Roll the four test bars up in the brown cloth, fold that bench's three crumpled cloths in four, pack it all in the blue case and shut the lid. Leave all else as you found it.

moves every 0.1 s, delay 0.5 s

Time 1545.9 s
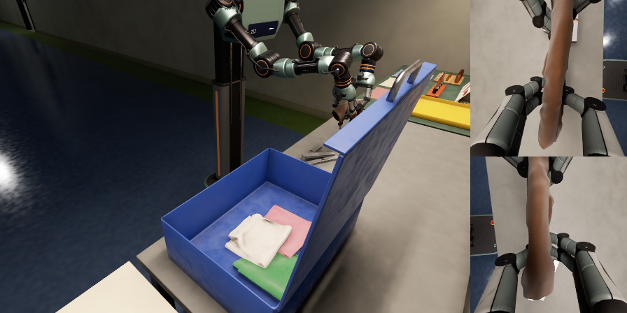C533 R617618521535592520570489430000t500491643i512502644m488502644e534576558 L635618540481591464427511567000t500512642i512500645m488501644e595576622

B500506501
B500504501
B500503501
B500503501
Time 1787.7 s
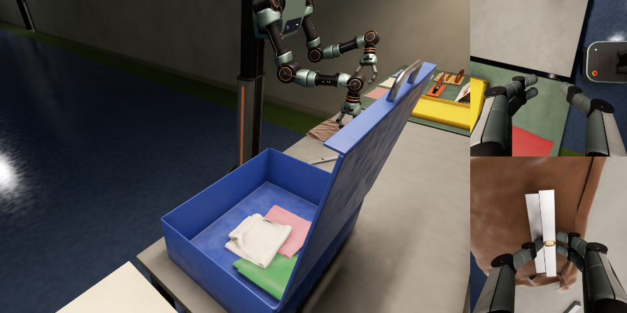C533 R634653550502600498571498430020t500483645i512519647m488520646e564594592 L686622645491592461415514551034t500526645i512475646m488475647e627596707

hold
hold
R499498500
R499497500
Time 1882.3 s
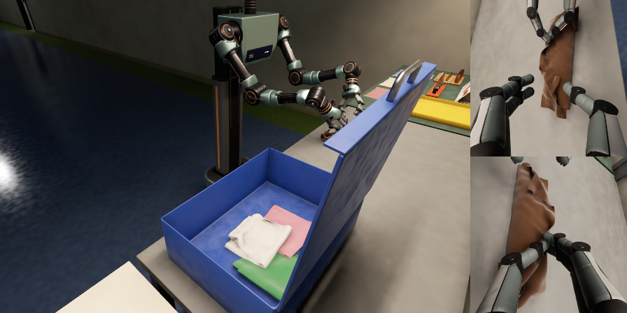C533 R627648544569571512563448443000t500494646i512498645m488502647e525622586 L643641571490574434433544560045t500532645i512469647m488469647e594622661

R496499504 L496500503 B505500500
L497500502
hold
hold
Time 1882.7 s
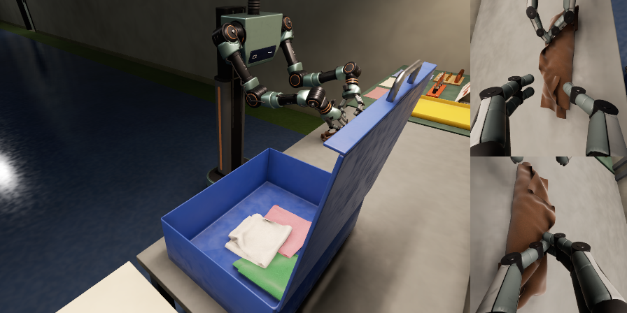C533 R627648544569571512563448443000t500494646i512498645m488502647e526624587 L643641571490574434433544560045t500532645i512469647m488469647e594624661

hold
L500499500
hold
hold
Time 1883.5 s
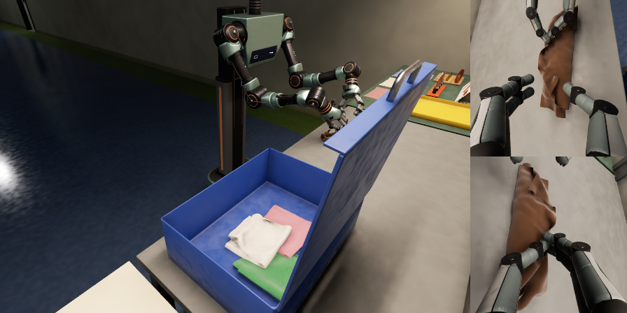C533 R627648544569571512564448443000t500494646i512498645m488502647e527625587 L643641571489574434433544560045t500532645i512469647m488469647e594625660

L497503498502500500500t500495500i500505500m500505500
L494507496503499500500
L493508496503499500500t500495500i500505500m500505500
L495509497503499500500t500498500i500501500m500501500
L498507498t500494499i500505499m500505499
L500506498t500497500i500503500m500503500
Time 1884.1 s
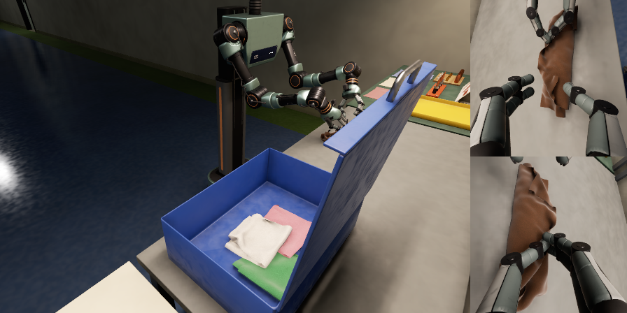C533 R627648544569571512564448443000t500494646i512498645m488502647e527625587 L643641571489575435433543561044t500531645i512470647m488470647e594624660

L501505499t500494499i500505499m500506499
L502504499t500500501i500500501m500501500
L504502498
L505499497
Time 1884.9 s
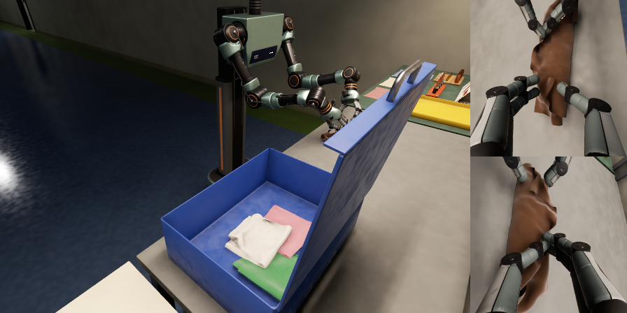C533 R627648544569571512564448443000t500494646i512498645m488502647e527625587 L643647568490577437432541561028t500523645i512477647m488478646e593624657

L503499498
hold
hold
hold
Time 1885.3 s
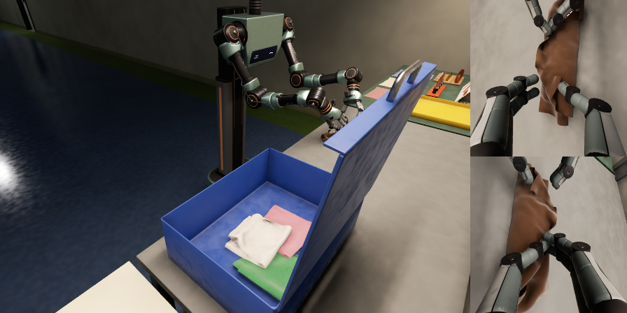C533 R627648544569571512564448443000t500494646i512498645m488502647e527625587 L645647567490577437433541561030t500524646i512476647m488478646e595622656

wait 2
L500499501
hold
L500499500
hold
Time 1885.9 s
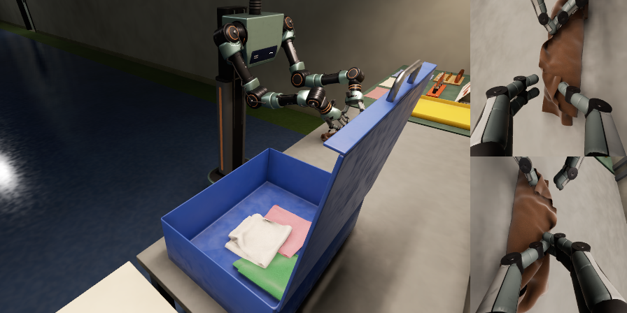C533 R627648544569571512564448443000t500494646i512498645m488502647e527625587 L646647566490577437432541561030t500524646i512476647m488478646e596621656

hold
L499499501
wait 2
L502499499
L506498497
L507498497
L508498497
L507498497
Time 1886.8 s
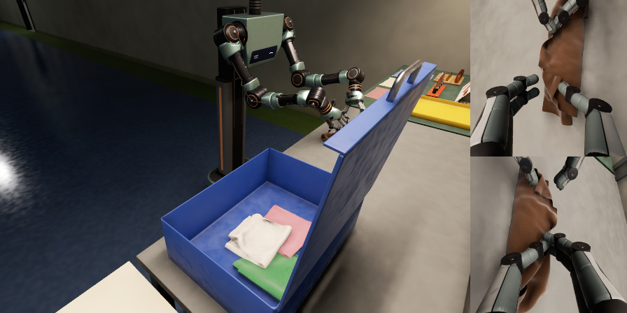C533 R627648544569571512564448443000t500494646i512498645m488502647e527625587 L647647566490577437433541561030t500524646i512476647m488478646e596621656

L507498497
L507499497
L508499497
L508500498
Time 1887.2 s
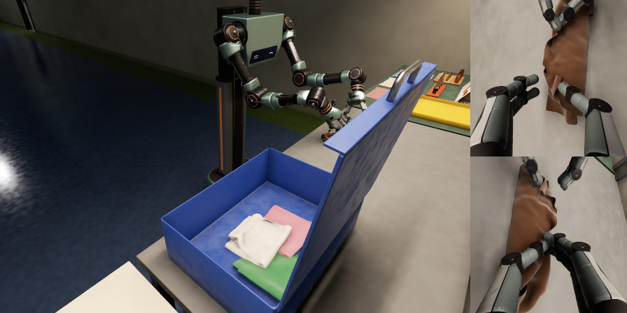C533 R627648544569571512564448443000t500494646i512498645m488502647e527625587 L650647565490577438432541562030t500524646i512476647m488478646e599619655

L508500498
L507501498
L507500498
L506501498
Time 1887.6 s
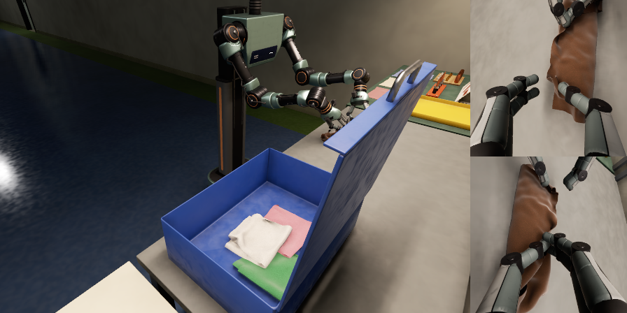C533 R627648544569571512564448443000t500494646i512498645m488502647e527625587 L653647563490577438432541562030t500524646i512476647m488478646e602617654

L506501498
L504500498
hold
hold
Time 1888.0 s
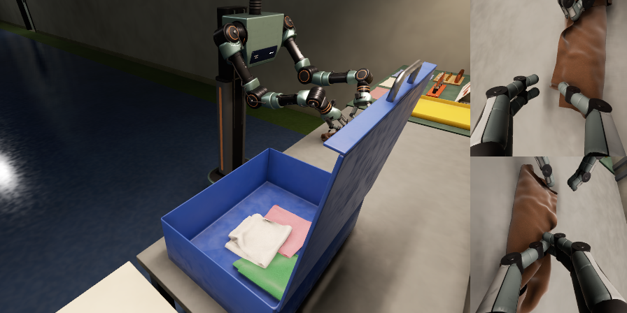C533 R627648544569571512564448443000t500494646i512498645m488502647e527625587 L657648562490577438433541561030t500524646i512476647m488478646e605614653

hold
hold
hold
R500499500501500501500 L502499503
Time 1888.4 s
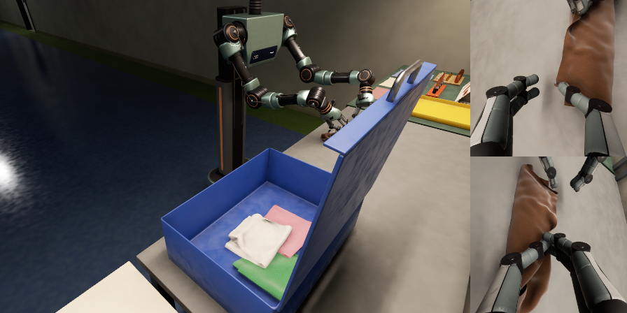C533 R627648544569571512564448443000t500494646i512498645m488502647e527625587 L659649561490577437433541561030t500524646i512476647m488478646e607613652

R501500499501500502500 L505499506
R501500498501500502500 L506499507
R501500499502500502500 L505497507
R501500499502500502500 L503493506
R501500498502500502500 L500488505
R501499498501501502500 L497486504
R501500499501501502500 L495484504
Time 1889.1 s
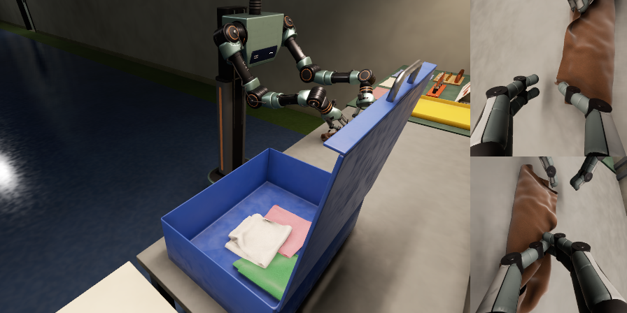C533 R627649543568572513564450442000t500494646i512498645m488502647e528624585 L660649562490577438433541561030t500524646i512476647m488478646e608613653

R501501499501500502500 L491487505500500501500
L488490506501500502500
R500500499 L485494506501500502500
R501501499 L484495506501501503500
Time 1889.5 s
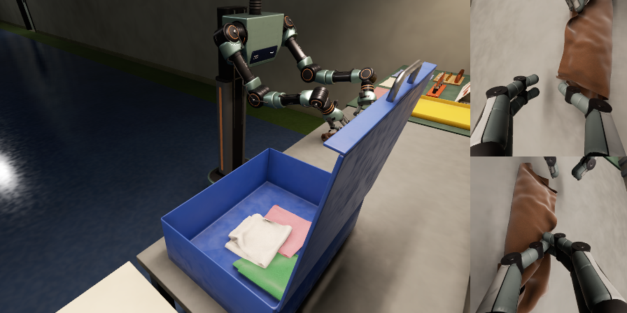C533 R628649543566574515566454441000t500494646i512498645m488502647e529622583 L661646564490577437432541561030t500524646i512476647m488478646e608613654

R501501499 L482497506501501503500
R500502499 L483496506501501503500
R500502499t500514493i500492496m500488494 L483497506501500503500
R501503499t500516491i500490495m500486493 L485497506500500503500
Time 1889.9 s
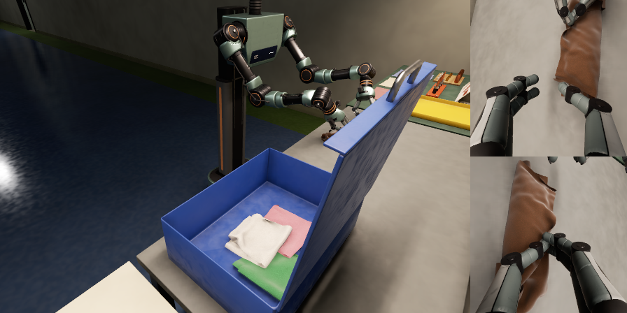C533 R629650542564575516567456440000t500494646i512498645m488502647e530621582 L658641566489578438432539562030t500524646i512476647m488478646e606615655

Rt500518490i500488494m500484492 L490498504
Rt500520489i500487493m500482491
Rt500522487i500485492m500481490
Rt500523486i500484491m500480489
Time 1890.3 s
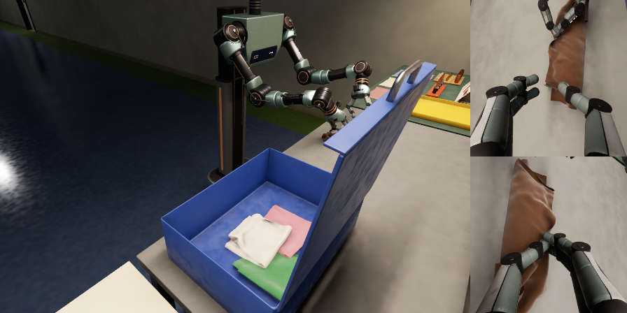C533 R629650542564575515566456440000t500494646i512498645m488502647e531620582 L651640569485578439431536563030t500524646i512476647m488478646e603618656

R499502500
Ri500487493
hold
Rt500519488i500490494m500482490 L499499500
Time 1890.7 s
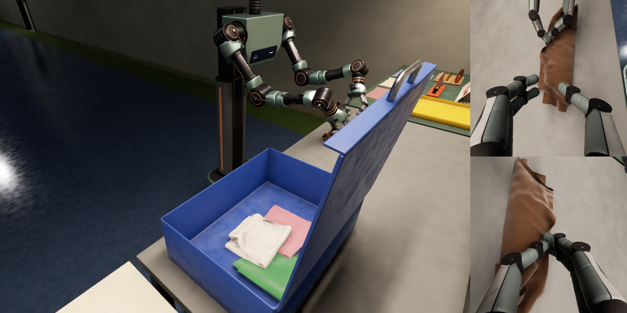C533 R630650541564575515566456440000t500495645i512498645m488502647e531620581 L647639570484578439430534562030t500524646i512476647m488478646e601619657

R500500500t500506495i500504499m500496496
R501499499t500488500i500516501m500513499
R501498499t500481501i500520502m500520500
R501497499t500478502i500519503m500522500
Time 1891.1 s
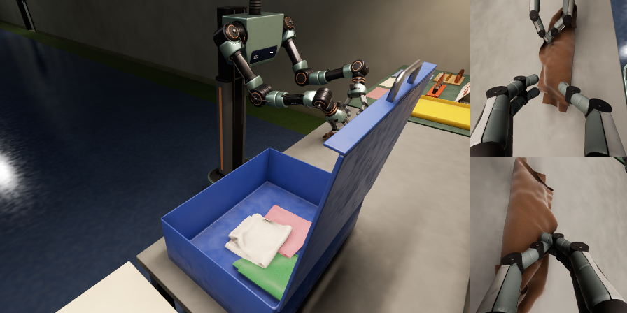C533 R630650541564575515567456440000t500496645i512495644m488502647e531620581 L647639570484578439430534563030t500524646i512476647m488478646e601619657

R501498499t500479502i500517502m500514500 L499499501
R501499499t500482502m500505500
Rt500484502
R500501500t500486502
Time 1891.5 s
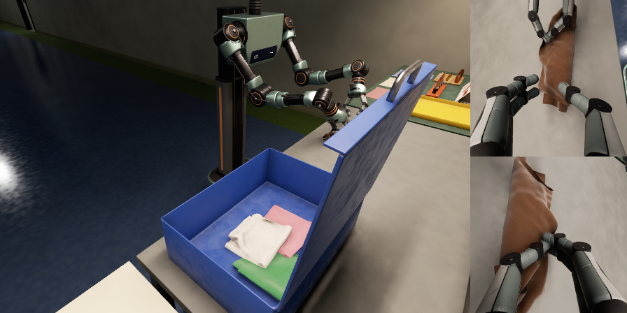C533 R630650541564575515567456440000t500493643i512501644m488507646e531620581 L647640570484578439430534563030t500524646i512476647m488478646e601619657

R500501500
R500500500t500489503
R500500500t500491503
R501500500t500493503
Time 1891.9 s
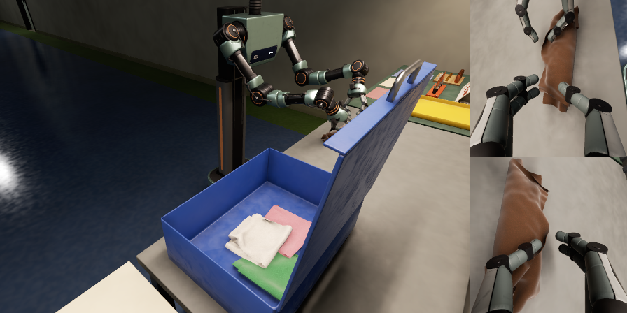C533 R631649540564575515566455440028t500477644i512521647m488524646e532618580 L647639570484578439430534563030t500524646i512476647m488478646e601619657

R501499500t500495502
R500496500t500497502
R499492500t500499501
R498488500t500502500
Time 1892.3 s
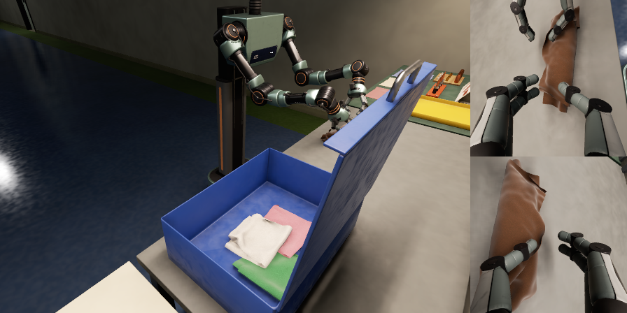C533 R632648539564575515566456440035t500471645i512523647m488523647e533618579 L647640570484578439430534563030t500524646i512476647m488478646e601619657

R497485500t500506499
R495486501500500500500t500507498
R491489503501500502500t500506499
R486493505501501503500
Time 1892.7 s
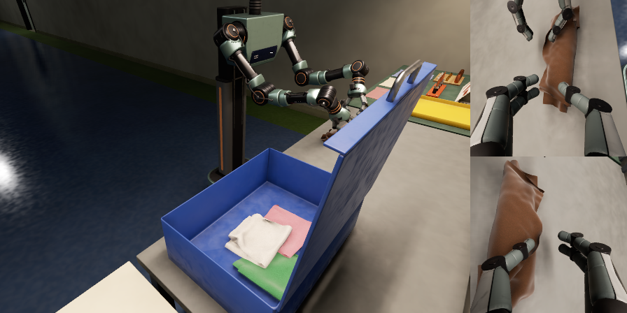C533 R632647538564576516567456440038t500468647i512523647m488523647e534617578 L647640570484578439430534563030t500524646i512476647m488478646e601619657

R481495506501501503500
R479497508501500504500
R478497508502500504500
R478497508502501504500
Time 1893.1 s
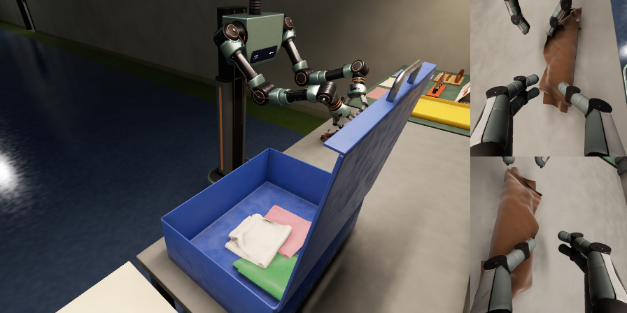C533 R631642538564576515567456440033t500473646i512523647m488523647e533617578 L647640570484578439430534563030t500524646i512476647m488478646e601619657

R478497508501501504500
R482497507501500504500
hold
hold
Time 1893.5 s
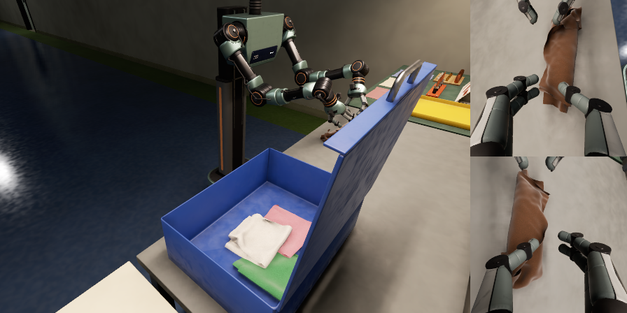C533 R623640541560579516568461439030t500476646i512523647m488523647e530620580 L647640570484578439430534563030t500524646i512476647m488478646e601619657

hold
hold
R499499501
hold
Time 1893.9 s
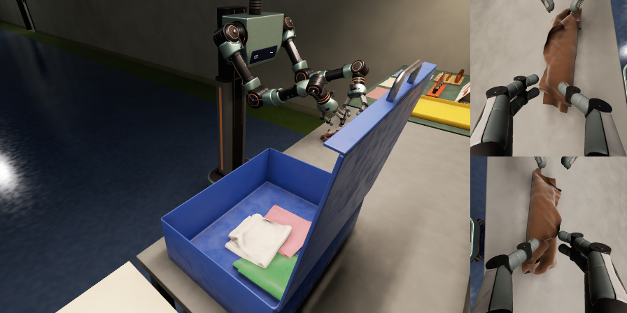C533 R615639544556581517570465437030t500476646i512523647m488523647e527623582 L647640570484578439430534563030t500524646i512476647m488478646e601619657

hold
R495502503498500496500t500498500i500502500m500502500
R491506506495499492500t500489500i500511500m500510500
R489508508494499490500m500510500
R490507508494499490500m500508500
R492508506495499491500
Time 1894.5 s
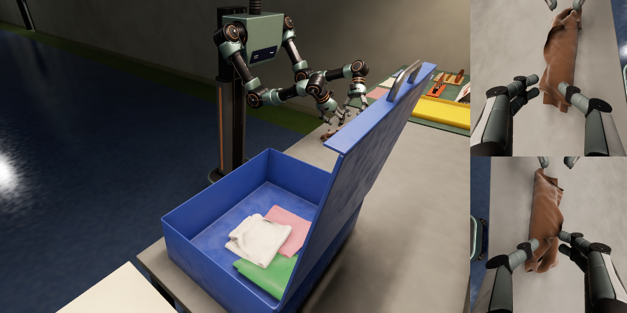C533 R615639544555581517570466437030t500476646i512523647m488523647e527623582 L647640570484578439430534563030t500524646i512476647m488478646e601619657

R494509504496499493500
R497509502498500496500
R498510502499500498500
R499511502499500499500
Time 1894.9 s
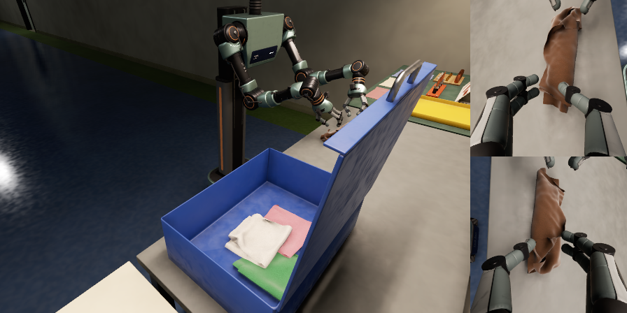C533 R613642546564576513566454440048t500467646i512531647m488531647e519629588 L647639570484578439430534563030t500524646i512476647m488478646e601619657

R499510501499500499500
R499509501499500499500
R499509500499500499500
R501507499
